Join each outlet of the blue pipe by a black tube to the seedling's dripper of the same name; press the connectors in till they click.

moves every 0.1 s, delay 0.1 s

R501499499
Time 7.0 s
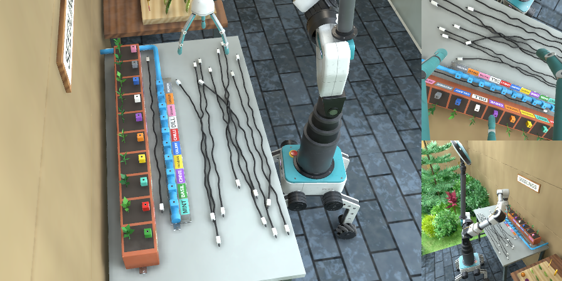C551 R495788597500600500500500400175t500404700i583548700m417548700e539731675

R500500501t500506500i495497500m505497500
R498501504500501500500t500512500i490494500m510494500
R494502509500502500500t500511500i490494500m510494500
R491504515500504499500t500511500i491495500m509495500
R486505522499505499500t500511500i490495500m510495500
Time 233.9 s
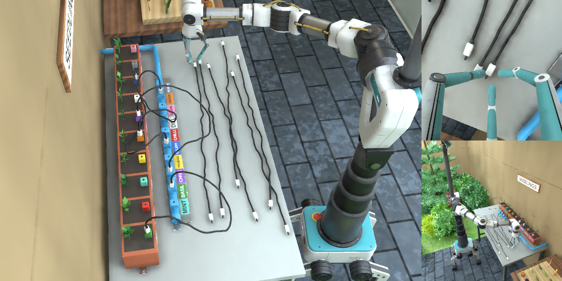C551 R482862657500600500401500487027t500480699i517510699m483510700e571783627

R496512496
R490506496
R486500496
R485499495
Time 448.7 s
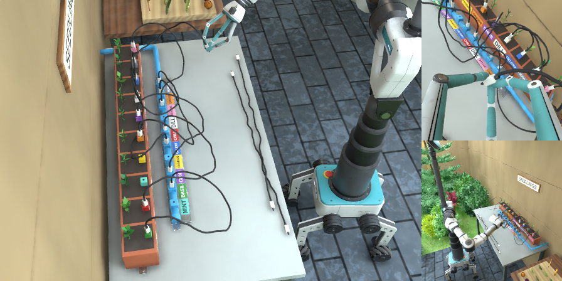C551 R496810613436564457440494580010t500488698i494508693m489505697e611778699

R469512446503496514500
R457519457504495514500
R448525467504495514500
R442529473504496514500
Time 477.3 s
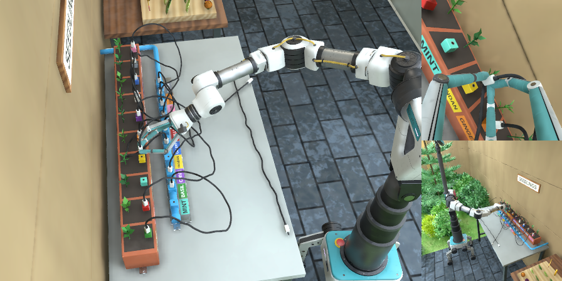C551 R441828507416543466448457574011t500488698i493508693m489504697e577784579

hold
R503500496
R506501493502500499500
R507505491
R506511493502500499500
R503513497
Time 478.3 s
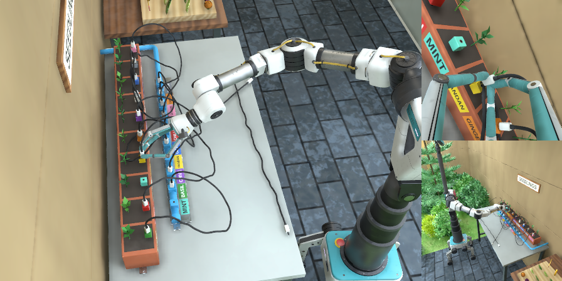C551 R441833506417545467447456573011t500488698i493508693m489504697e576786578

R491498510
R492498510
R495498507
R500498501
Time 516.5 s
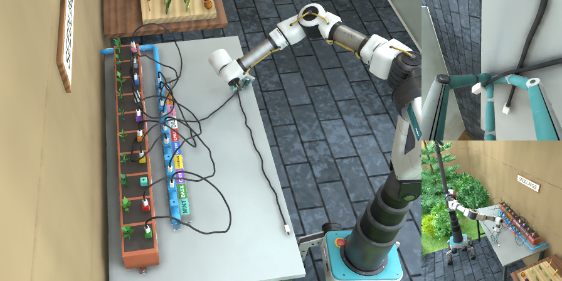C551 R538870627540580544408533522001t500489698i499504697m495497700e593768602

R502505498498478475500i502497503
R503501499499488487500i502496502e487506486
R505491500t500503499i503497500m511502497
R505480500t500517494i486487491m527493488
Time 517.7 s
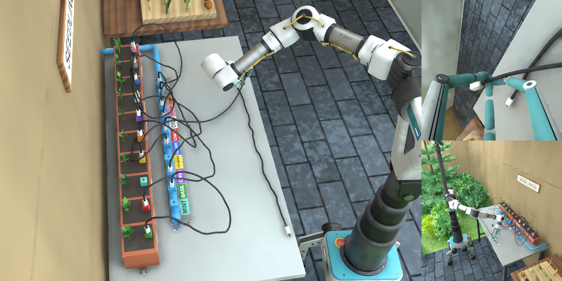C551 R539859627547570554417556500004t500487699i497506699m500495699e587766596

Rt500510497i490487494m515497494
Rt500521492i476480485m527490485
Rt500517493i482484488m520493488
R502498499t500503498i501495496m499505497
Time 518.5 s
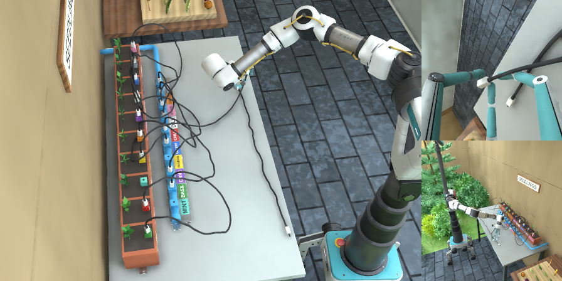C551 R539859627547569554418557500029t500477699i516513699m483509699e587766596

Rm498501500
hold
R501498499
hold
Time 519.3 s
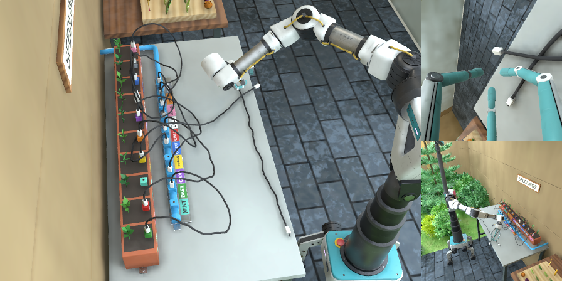C551 R539858627547570554417556500036t500476700i521512700m479512699e587766596

R502496503498509508500
R503496504496514513500
R504495506495519517500e519492517
R504495507494522519500e523491519
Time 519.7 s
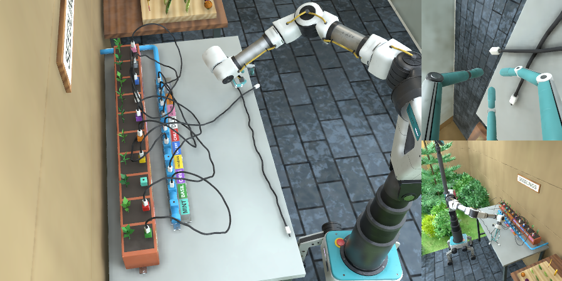C551 R539858628546576546413548508036t500476700i521512700m479512699e590765599

R504496507494523520500
R504496507494523521500
R505496508494523521500
R505496507494523521500
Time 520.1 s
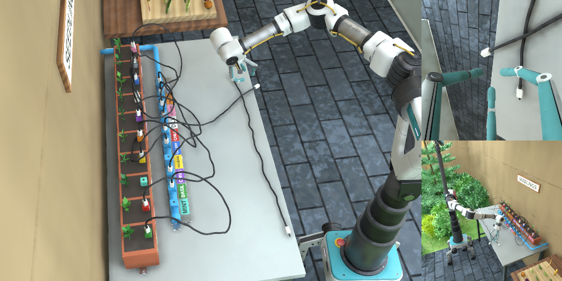C551 R539858629536589528409527531036t500476700i521512700m479512699e599761606

R505496507493523520500
R506497506493523520500t500501500i498499500m501500500
R505494506494521519500
R505491505495518516500t500511497i486492495m514492496
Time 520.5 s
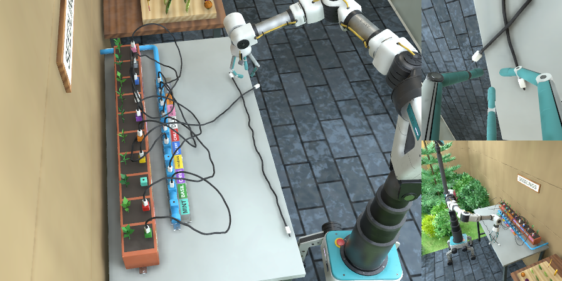C551 R540858631518597513417509554035t500476700i520511700m479512699e614761615

R504486503497512511500t500503500i498499500m502499500
R503482501498507507500t500507498i490495497m509495497
R501482499t500497501i505503502m496502502
R501484499
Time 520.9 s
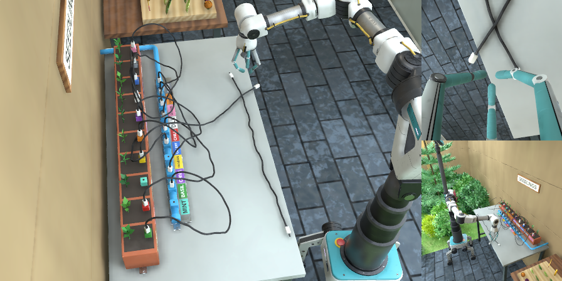C551 R540853632506600507425500566015t500484698i510506697m488507697e625760619

R501489498
Rt500499501
hold
hold
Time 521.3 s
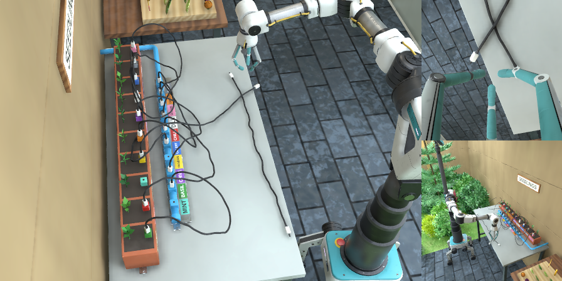C551 R540850632506600507425500566027t500480700i517510699m483510699e626760620

R501499499
hold
R505501499499501500500
R511503498499502501500
R520506497497503503500
R528508496496504505500
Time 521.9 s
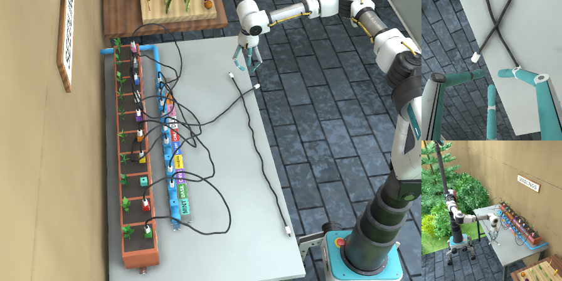C551 R541851632506600506426500567027t500480700i517510699m483510699e628760620

R529509496495504505500
R525507496496504504500
R515504496
R508501497
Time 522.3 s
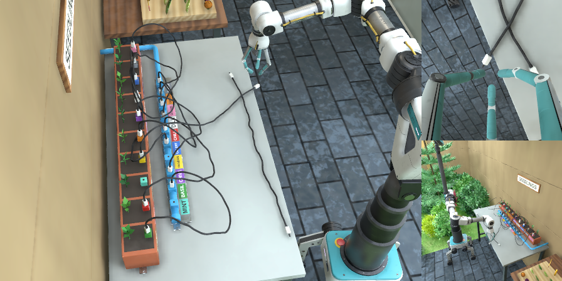C551 R550854631500600501429500571027t500480700i517510699m483510699e639761623

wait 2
R501499499
hold
R501504497
R501511495
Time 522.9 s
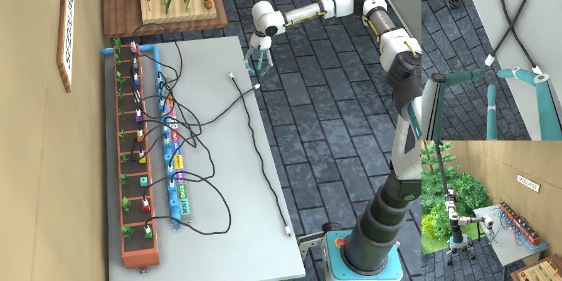C551 R551854630500600500430500571027t500480700i517510699m483510699e642761623

R501520491
R501528489
R501530489
R501528492
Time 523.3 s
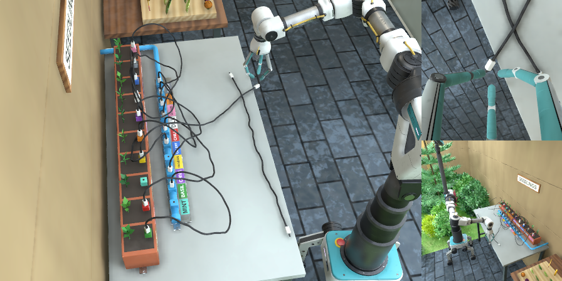C551 R551859629500600500430500571027t500480700i517510699m483510699e640762623

R501521495
R501515497
R501509498
hold
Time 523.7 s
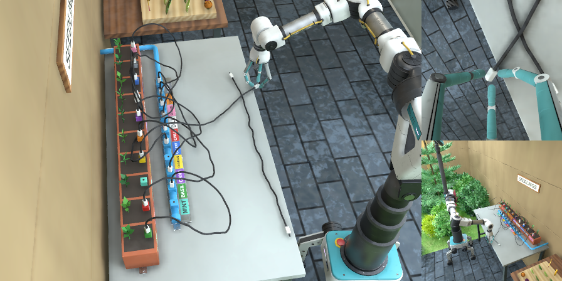C551 R551869626500600500429500571027t500480700i517510699m483510699e638763622

hold
Ri503501502
hold
Ri504501503
R503503500
R504503501t500502500m501500500
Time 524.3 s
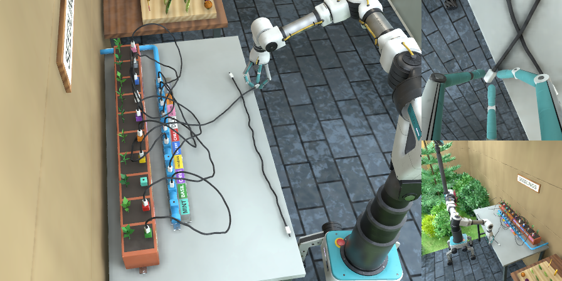C551 R551870626499600500429499571025t500480700i515509698m483510699e638763622

Rt500506500i498498501m504498500
R504503501
Rt500506500m504498500
Rt500506500i497498501m504498500
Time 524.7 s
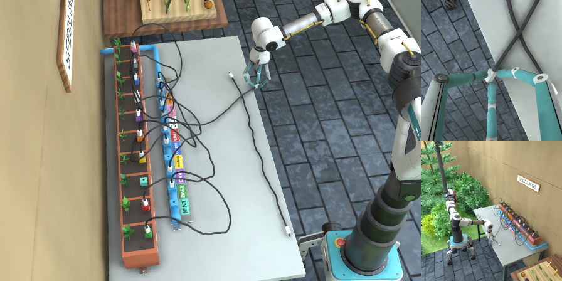C551 R551870626499600500429499571019t500485700i515508699m487508699e638763622

Rt500506500m504498500
Rt500500499i501501500m504497500
Rt500498499m504497500
Rm504497500
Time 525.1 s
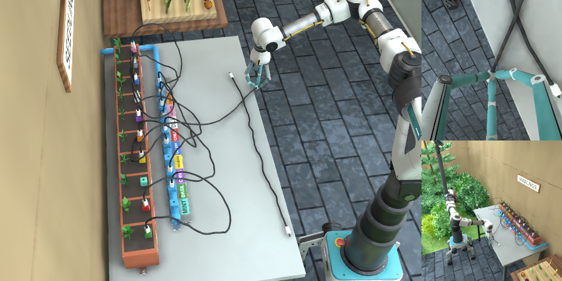C551 R552871627500600500430500571011t500489699i512507699m492505699e638763622

R501499499m504498500
Rm504498500
Rt500504499i496498499m505497498
Rt500507498i492496498m507496496
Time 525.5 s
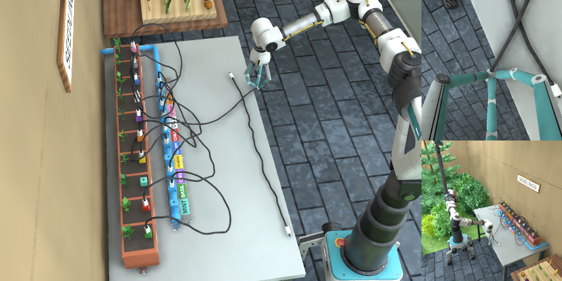C551 R552871627500600500429500571008t500487699i513507699m497502699e638763622

Rt500507498m506496497
hold
Rt500497501i503502502m497501502
Rt500502502i499499502m499500502
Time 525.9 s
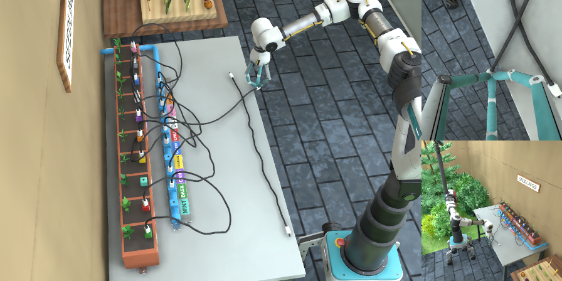C551 R552871627500600500429500571000t500491698i508505698m499501698e638763622

Rt500502501
Rt500505500i496497500
Rt500506499i494497499
hold
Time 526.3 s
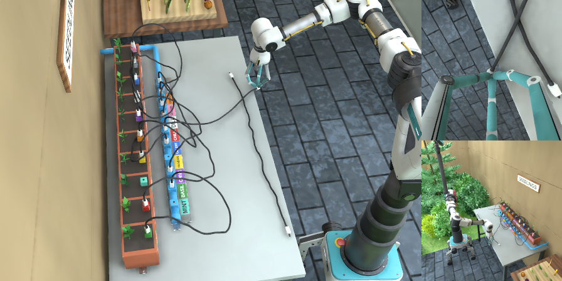C551 R552871627500600500429500571001t500492700i508504700m497502700e638763622

Rt500504498i495497498m506496497e500505499
Rt500507497i491495496m511493495
Rt500508497i490494496m512492495
hold
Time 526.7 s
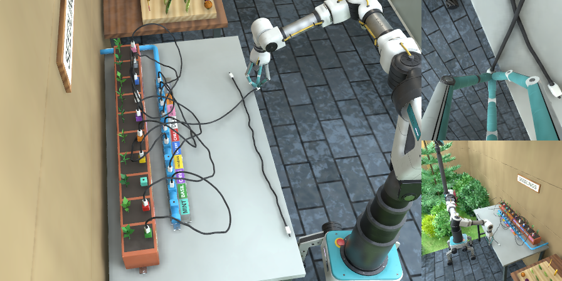C551 R552871627500600500429500571000t500494700i506503700m497502700e638764622

Rt500508497i490495496
R501498499m510494495
R500494499
R499490500
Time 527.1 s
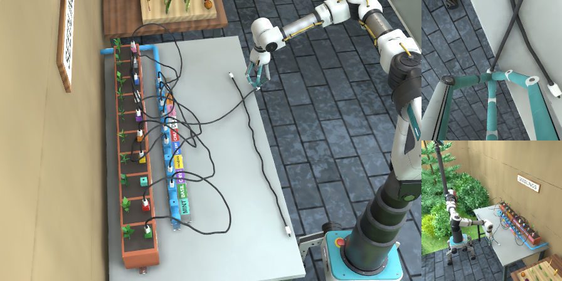C551 R552871627500600500429500571000t500494699i506503700m497503700e638765622

R497484500t500509497i489494495m511493495
R493483502500499500500m510493495e495503498
R484486505500497500500i488494495m511492495
R476492509500494500500t500511496i486493494m513491493e478516494
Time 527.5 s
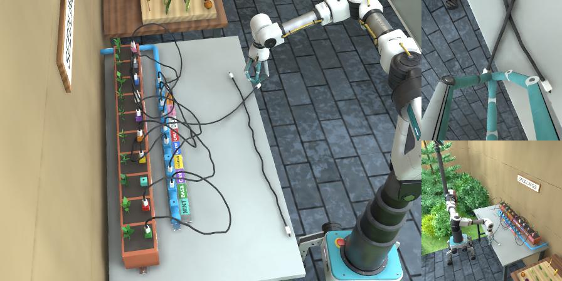C551 R550866627500600500429500570000t500495699i506503700m497503700e638764622

R468495511500492500500t500512495i484492493m516490492e469516492
R465498513500491500500t500514494i482491492m518489491e464518489
R463499514500490500500t500515494i481490491m519488490
R462499514500490501500t500516494i480489490m520487489
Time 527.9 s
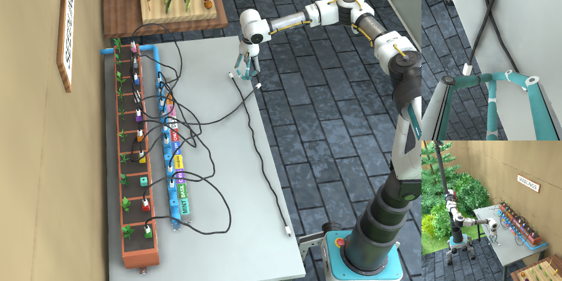C551 R540864631500600500424501565000t500495699i506502699m498503700e629769620

R463498514501490501500t500515494i480490491m519487490
R463498514501490501500t500506498i492496497m508494496
R463498514501490500500t500503499i495498498m505496498
R463498514501490500500t500503499i495497498
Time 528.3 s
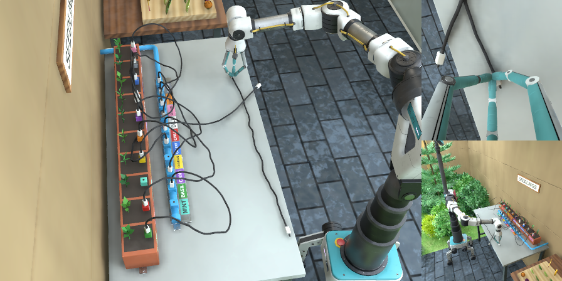C551 R525864637500600499415500553000t500495699i506503700m497503700e615773614

R464498513501491500500
R467498512501491501500m506496497e436504454
R474499509501493501500e434501447
R482497505502494501500e441499446
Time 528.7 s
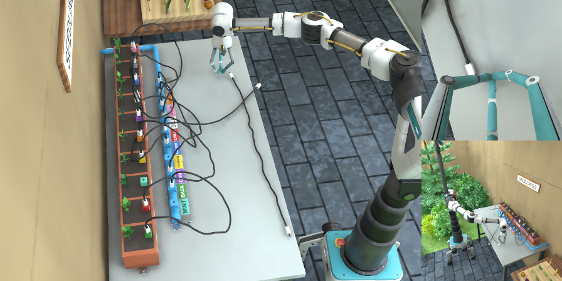C551 R512865642500600499410501543000t500494699i507503700m497503700e596776602

R492496501i495497498m505497498e461500460
hold
Rt500503499
R506498498t500503498
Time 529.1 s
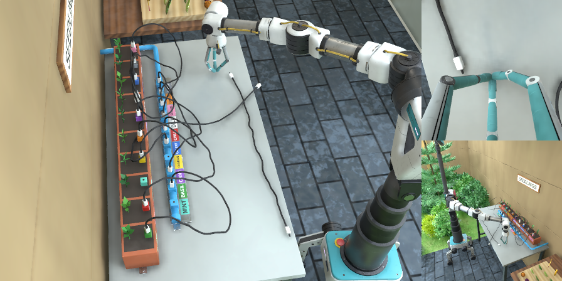C551 R507864644500600500408500540000t500494699i507502700m497503700e581775588

hold
hold
R509495496500500500500t500503499i496498498e514499518
R514491495t500497500i501501499m498501499e533496537
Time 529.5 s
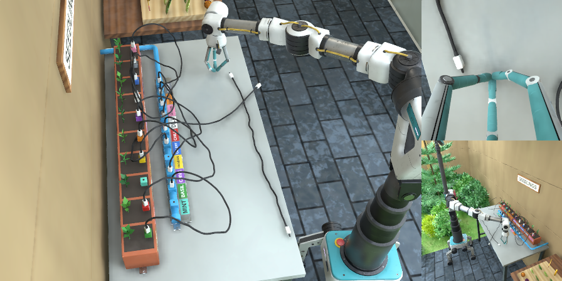C551 R507864644500600500408500540000t500494699i507502700m497503700e581775588

R525486493500501500500t500488501i509506500m489507500
R532482490t500484500i513508500m484509500
R536481487499502500500t500488500
R538483485499504500500t500495500i505503500
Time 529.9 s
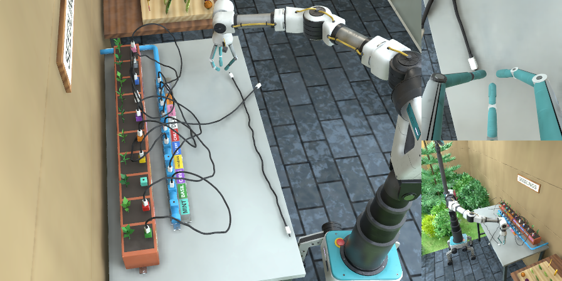C551 R514861643500600501409500541021t500482699i515508699m487509700e598772604

R540488485499508500500
R541492486499510500500t500501500
R540494487499512500500i499500500m500499500
R540496488499512500500
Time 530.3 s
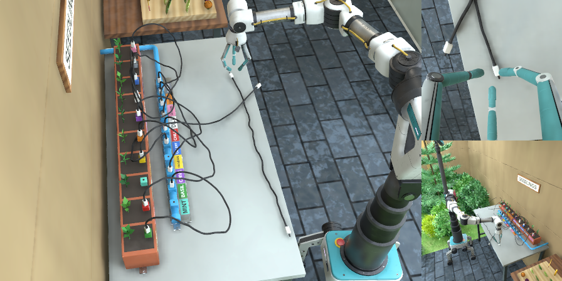C551 R527856639500600501412500548033t500477699i520510699m481512700e616769615

R540496488499512500500
R541497488499512500500
R539497488499512500500
R537496489500512500500
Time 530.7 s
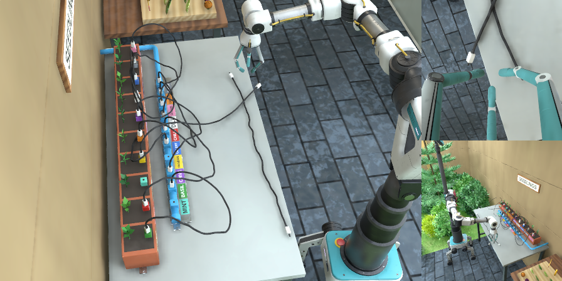C551 R543855635500600500421500562032t500478699i519510699m481511700e632766621

R531497490500510499500
R524498492500507499500
R514498495499504500500
hold
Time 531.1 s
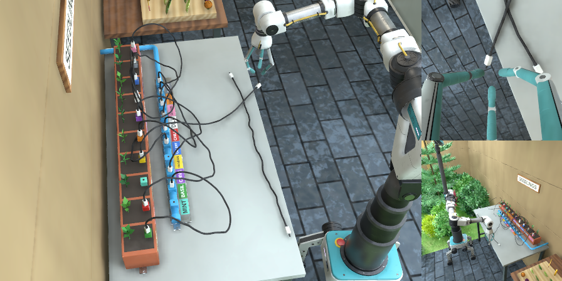C551 R553855632500600501429500570032t500478699i519510699m481511700e643763623

hold
R501499499
hold
hold
R500500497502498498500
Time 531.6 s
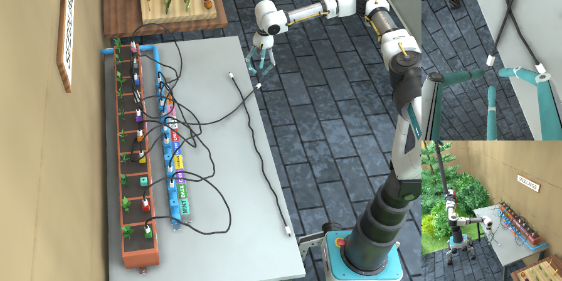C551 R554854632500600500430500571032t500478699i519510699m481511700e644762623

R498503494506496495500
R495506488510492492500
R493509483514489489500
R493511481516487487500
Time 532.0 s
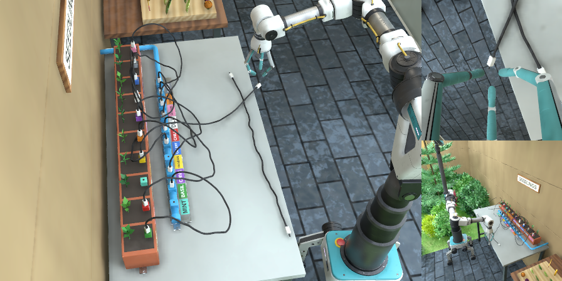C551 R553856630506600508425499567032t500478699i519510699m481511700e641764623

R493513481517487486500e460512490
R494514484515489489500e464512490
R495516488511492492500
R498516493507496496500
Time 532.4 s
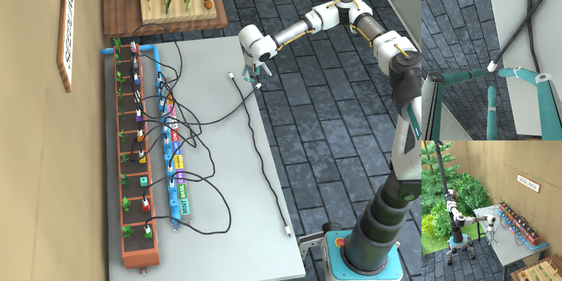C551 R551861625518594528416500555032t500478699i519510699m481511700e628768620

R500514497503498498500
R501509499
hold
hold
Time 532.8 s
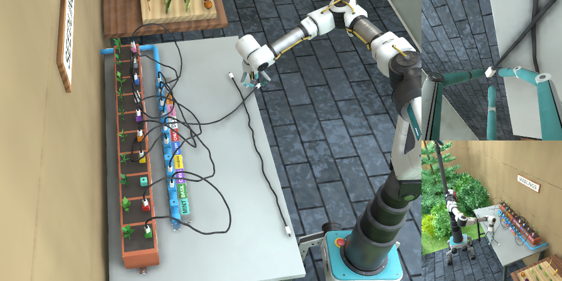C551 R551865625520593532415500552032t500478699i519510699m481511700e623771618

hold
R502502500
R503506501
R504512503499500501500
R504515504
